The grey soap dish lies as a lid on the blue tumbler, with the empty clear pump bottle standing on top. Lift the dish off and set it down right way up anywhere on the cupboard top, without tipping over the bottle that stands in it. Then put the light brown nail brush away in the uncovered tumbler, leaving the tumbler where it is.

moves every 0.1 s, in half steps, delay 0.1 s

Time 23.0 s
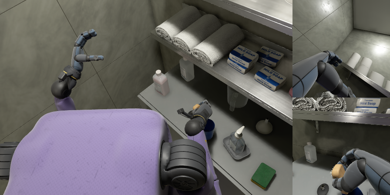C552 R513732401475577559585488552030t516515606i526561606m507561606e511720291 L427628415597491524526542413083t517511604i526408607m507408607e373711359

R529496465517516524500e501488454
R533502463515514520500e509486454
R531506467510510514500
R517504479504506508500
R506500492
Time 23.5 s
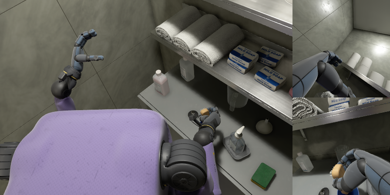C552 R520731394470563572592499539030t516515606i526561606m507561606e509717279 L427628415597491524526542413083t517511604i526408607m507408607e373711359

hold
hold
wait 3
R496498498
hold
Rt503524494
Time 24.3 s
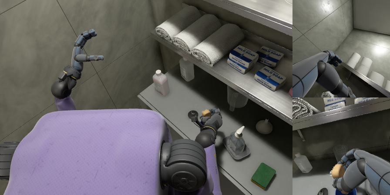C552 R521732392470562573593500538030t516515606i526561606m507561606e509717278 L427628415597491524526542413083t517511604i526408607m507408607e373711359

hold
hold
R498516500498502502500
R496536502e500500504
R496546500498502502500e510498500
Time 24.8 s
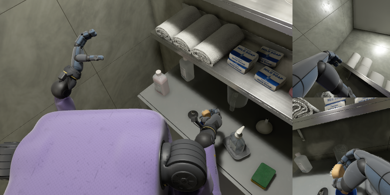C552 R521733393470562572593501537030t517515606i526561606m507561606e508717278 L427628415597491524526542413083t517511604i526408607m507408607e373711359

R498548496e504498498
R500548494e494500498
R500546494e498500500
R500536496e506500502
R500524496e508500502
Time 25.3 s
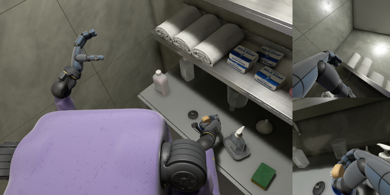C552 R521746392470563572593502536030t517515606i526561606m507561606e509717278 L427628415597491524526542413083t517511604i526408607m507408607e373711359

R500510498
R500502498
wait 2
Rt501512498i500492498m500495499
Rt501500500i500499500m500499500
Rt500498500i500502500m500502500
Rt500496500i500504500m500504500
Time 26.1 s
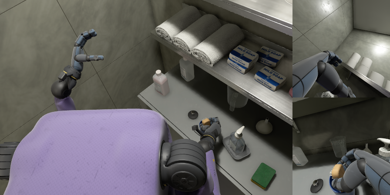C552 R521750392470563572593502536033t517513606i526561607m507561607e509717278 L427628415597491524526542413083t517511604i526408607m507408607e373711359

Rt500491500i500512500m500512500
Rt500483499i500520499m500519499
Rt500488500i500516500m500516500
Ri500509500
Rt500499500m500503500
